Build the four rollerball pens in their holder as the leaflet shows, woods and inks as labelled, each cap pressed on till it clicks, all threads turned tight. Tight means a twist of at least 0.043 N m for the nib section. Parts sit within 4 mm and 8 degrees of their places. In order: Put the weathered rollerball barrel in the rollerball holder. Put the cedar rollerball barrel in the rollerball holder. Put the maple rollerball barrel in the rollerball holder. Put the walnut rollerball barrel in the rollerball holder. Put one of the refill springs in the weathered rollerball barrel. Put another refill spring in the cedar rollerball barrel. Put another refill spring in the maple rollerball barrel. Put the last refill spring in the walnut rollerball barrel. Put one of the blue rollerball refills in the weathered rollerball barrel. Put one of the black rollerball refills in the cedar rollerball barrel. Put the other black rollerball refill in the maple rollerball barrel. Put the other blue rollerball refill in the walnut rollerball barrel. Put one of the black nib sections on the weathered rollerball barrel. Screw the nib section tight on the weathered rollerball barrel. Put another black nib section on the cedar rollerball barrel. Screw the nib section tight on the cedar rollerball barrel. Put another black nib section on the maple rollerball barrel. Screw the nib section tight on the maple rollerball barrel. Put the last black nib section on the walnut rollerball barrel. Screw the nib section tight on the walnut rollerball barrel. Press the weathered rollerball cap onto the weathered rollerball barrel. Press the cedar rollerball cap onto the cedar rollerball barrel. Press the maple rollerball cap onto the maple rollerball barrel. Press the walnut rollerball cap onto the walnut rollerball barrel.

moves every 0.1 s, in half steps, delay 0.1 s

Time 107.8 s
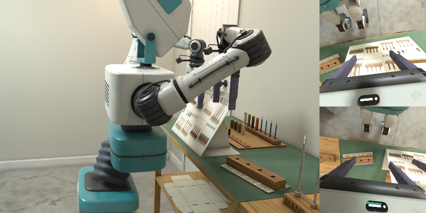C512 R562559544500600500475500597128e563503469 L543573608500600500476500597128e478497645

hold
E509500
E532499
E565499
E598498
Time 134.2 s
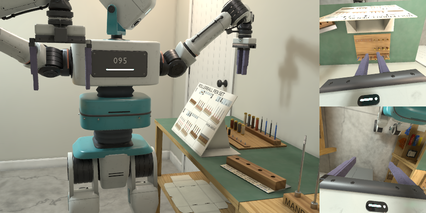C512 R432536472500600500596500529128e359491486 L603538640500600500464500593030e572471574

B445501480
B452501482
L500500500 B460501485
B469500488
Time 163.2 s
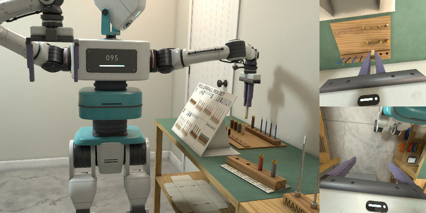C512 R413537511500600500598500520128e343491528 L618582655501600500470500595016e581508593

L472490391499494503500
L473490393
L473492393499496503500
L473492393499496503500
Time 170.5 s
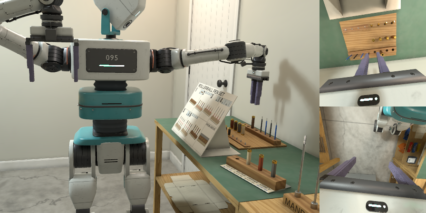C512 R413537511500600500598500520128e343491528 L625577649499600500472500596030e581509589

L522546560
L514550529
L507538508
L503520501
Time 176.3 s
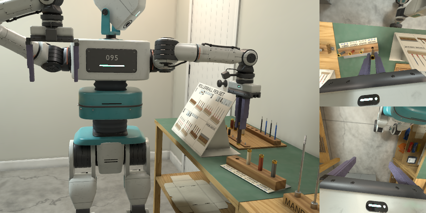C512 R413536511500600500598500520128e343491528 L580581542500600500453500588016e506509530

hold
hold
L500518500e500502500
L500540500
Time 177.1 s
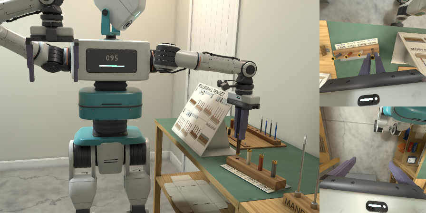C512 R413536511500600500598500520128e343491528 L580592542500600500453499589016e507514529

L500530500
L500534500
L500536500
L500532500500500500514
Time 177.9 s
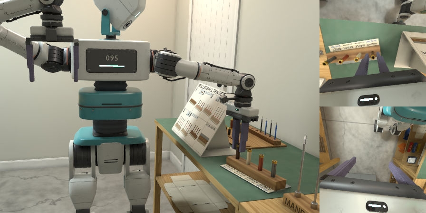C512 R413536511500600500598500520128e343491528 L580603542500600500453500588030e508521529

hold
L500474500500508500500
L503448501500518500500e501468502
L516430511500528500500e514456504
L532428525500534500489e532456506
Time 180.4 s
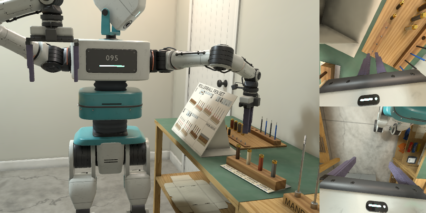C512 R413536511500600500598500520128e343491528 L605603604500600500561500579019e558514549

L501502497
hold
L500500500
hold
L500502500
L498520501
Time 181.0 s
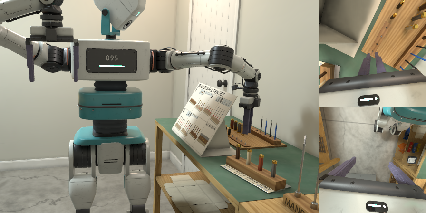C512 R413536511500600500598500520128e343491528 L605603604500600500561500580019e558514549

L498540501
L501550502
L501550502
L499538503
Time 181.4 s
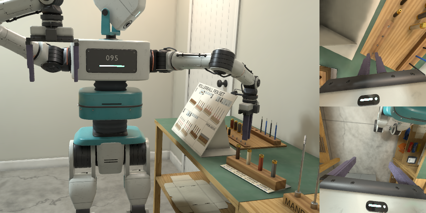C512 R413536511500600500598500520128e343491528 L605612604500600500561500580019e559518550

L500524500
hold
L500502500
L499500498500500500482
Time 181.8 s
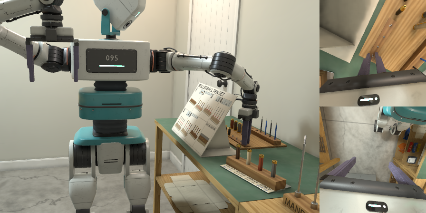C512 R413536511500600500598500520128e343491528 L605617604500600500561500580019e560521551

hold
hold
hold
hold
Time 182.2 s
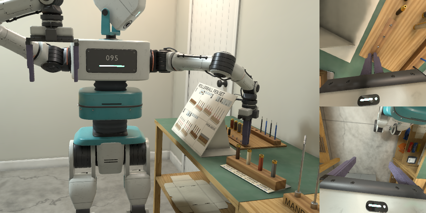C512 R413536511500600500598500520128e343491528 L605617604500600500561500580005e560521550

hold
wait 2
L500492500500498500500
L502478499500494500500
L509452489500486500500e492472494
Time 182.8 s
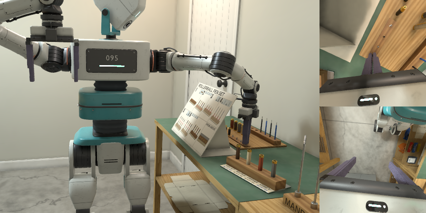C512 R413536511500600500598500520128e343491528 L605615604500600500560500580004e560520550

L517430475500480500500
L532436456500474500500
L544454437500468500500
L547468421500468500500
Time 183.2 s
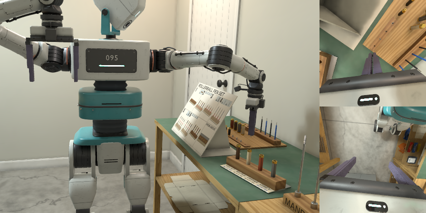C512 R413537511500600500598500520128e343491528 L610602597500600500545500589004e557514548

L544476410498474501500
L529478404500476500500
L513478399499476498500
L501478401497470499500e463488477
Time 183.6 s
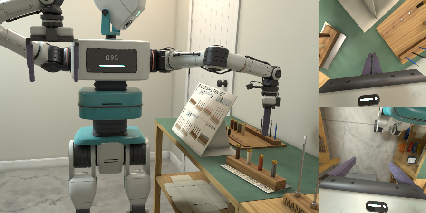C512 R413536511500600500598500520128e343491528 L618597576500600501526499597004e553515545

L492478401498466501500
L484480400500466500500
L477480398500468500500
L472480398498470501500
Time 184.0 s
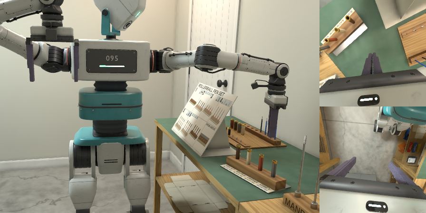C512 R413536511500600500598500520128e343491528 L615592554500600501501499600004e544514539

L473480399498472501500e461492484
L473480399498472501500e464492487
L472478398498472501500e469496489
L470480398500470500500e476500491
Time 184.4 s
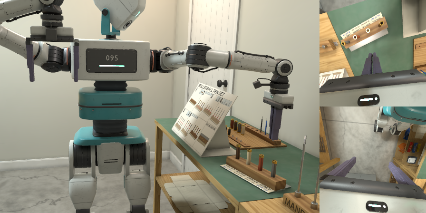C512 R413536511500600500598500520128e343491528 L609587532500600500480500598004e535513535

L472482402500468500500e484498495
L474486410498470501500
L479490418497472499500
L483502436497482499500
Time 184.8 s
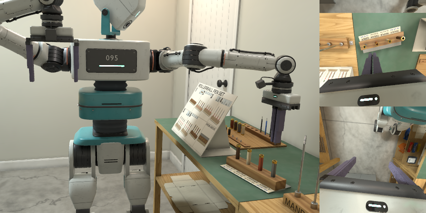C512 R413537511500600500598500520128e343491528 L603584511500600501458499591004e532513534

L487514454
L494518475
L499516492
L500510500
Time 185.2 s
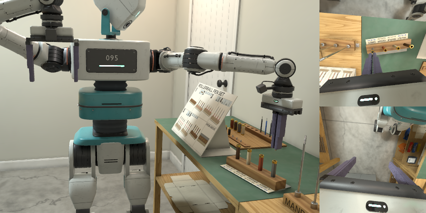C512 R413536511500600500598500520128e343491528 L601586502500600500453500588004e532516533

L500504500
L500502500
hold
hold
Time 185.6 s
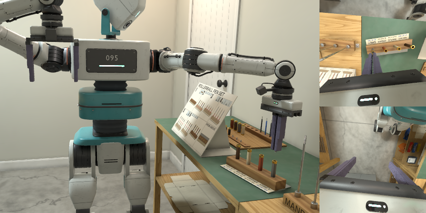C512 R413536511500600500598500520128e343491528 L601587502500600500453500588004e532517533

hold
L501516502
L501532502
L503534501
L502526499
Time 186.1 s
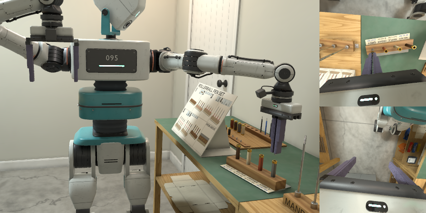C512 R413536511500600500598500520128e343491528 L601590502500600500453500588004e532519533

L500520500
L500518500500500500514
L500512500
hold
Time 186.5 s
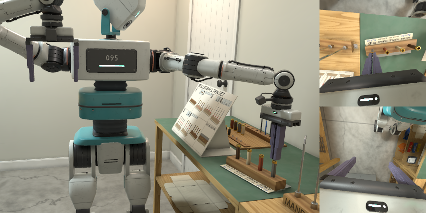C512 R413536511500600500598500520128e343491528 L601596503500600500453500588004e533522533

hold
hold
hold
hold
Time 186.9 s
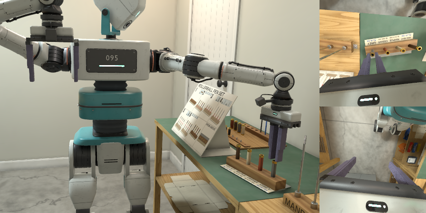C512 R413536511500600500598500520128e343491528 L601596503500600500453500588018e533522533

hold
L501480516500506500500
L503464535500512500500e491468497
L504466556500518500500
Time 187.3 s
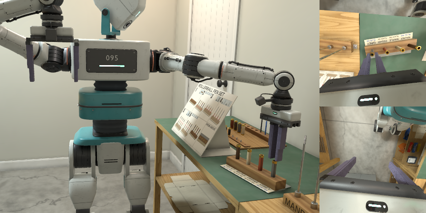C512 R413536511500600500598500520128e343491528 L601596503500600500454500589018e532521533

L505478572500524500500
L508486582500530500500
L510494585503534501500
L510498594503532501500
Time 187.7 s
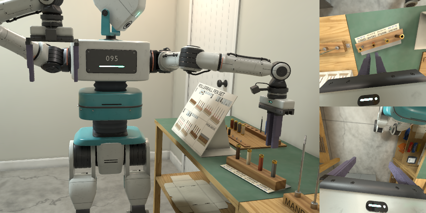C512 R413536511500600500598500520128e343491528 L602589519500600499471501596018e528515532

L509500602502530499500e512482504
L508500607502530499500
L506500606503530501500
L506500606503530501500
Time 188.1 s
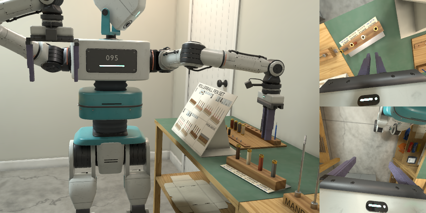C512 R413536511500600500598500520128e343491528 L604589541500600499495501600018e530512533

L505500604500530500500
L503500604500530500500e533484516
L499500606502530499500e539482521
L498500606502528499500
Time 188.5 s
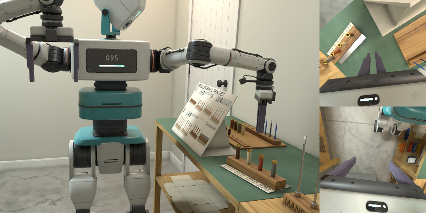C512 R413537511500600500598500520128e343491528 L605589564500600499518501598018e537509536

L496500607502528499500
L493500606503530501500
L492502602503530501500
L494506595502532499500
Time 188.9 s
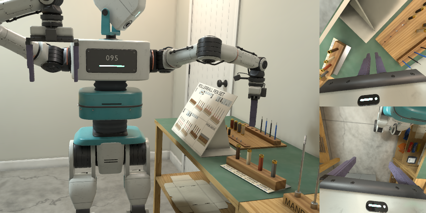C512 R413536511500600500598500520128e343491528 L604589587500600499539501592018e547506542

L493514587502534499500
L493528580502526499500e547500539
L492542572500514500500
L497548547
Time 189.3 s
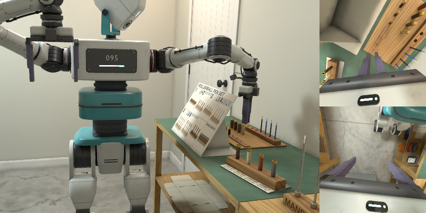C512 R413536511500600500598500520128e343491528 L603592607500600500559500581018e557506550

L499546522
L499532504
L500518500502500499500
L500510500
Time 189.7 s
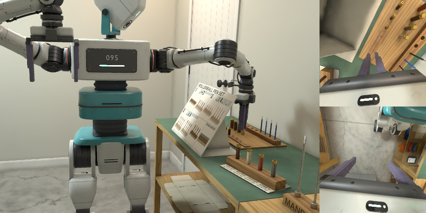C512 R413537511500600500598500520128e343491528 L602602614500600499560501580018e563509555

hold
L500502500
hold
hold
hold
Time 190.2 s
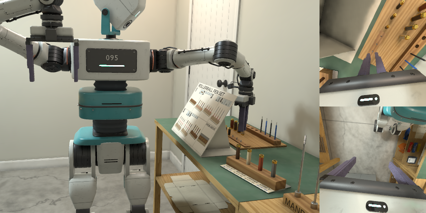C512 R413536511500600500598500520128e343491528 L602603614500600500561500580018e563510555

L500520500
L500542500
L500552500
L500550500
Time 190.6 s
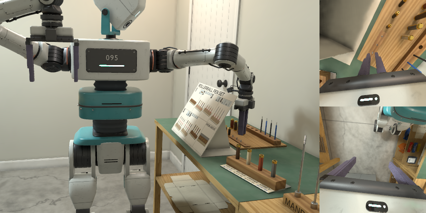C512 R413536511500600500598500520128e343491528 L602608614500600500561500580018e564512556

L500536500
L500524500
L500512500
hold
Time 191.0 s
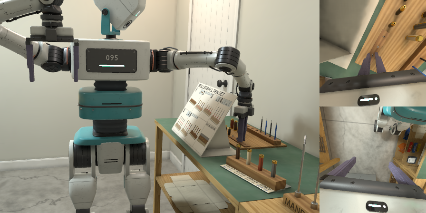C512 R413536511500600500598500520128e343491528 L602616614500600500561500580018e566516557

hold
L500500500500500500482
hold
hold
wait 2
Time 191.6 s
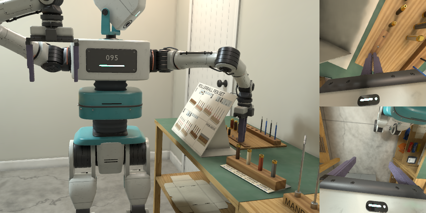C512 R413536511500600500598500520128e343491528 L602617614500600500561500580005e566516557

hold
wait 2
L500490500500498500500
L501478497500494500500
L508454485500488500500
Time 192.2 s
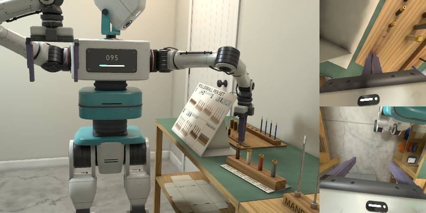C512 R413536511500600500598500520128e343491528 L602615614500600500560500580004e566516557

L516432472500480500500
L527438455500474500500
L537454439498472501500
L544468424499470503500
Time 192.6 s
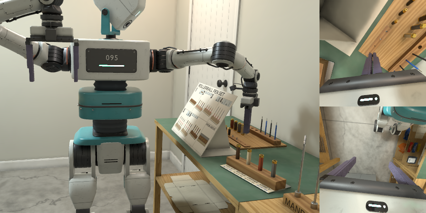C512 R413537511500600500598500520128e343491528 L607603606500600500546500589004e561511552

L547474413500470500500
L538476405500472500500e471496476
L526478401500472500500e469492477
L513478399499472498500e463496472
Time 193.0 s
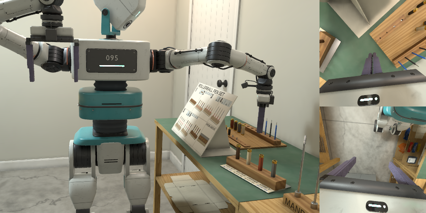C512 R413537511500600500598500520128e343491528 L615597586500600501525500597004e555511547

L500478399497470499500
L487478399497468499500
L477478400498468501500
L470478403500468500500
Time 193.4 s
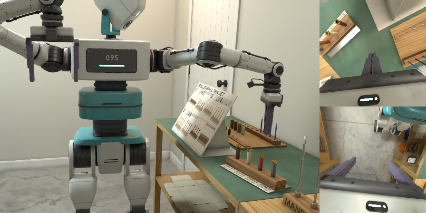C512 R413536511500600500598500520128e343491528 L614592564500600500502500600004e546510541

L462478405500470500500
L459480404498472501500e449492479
L458480405498472501500e450490483
L456480407498470501500
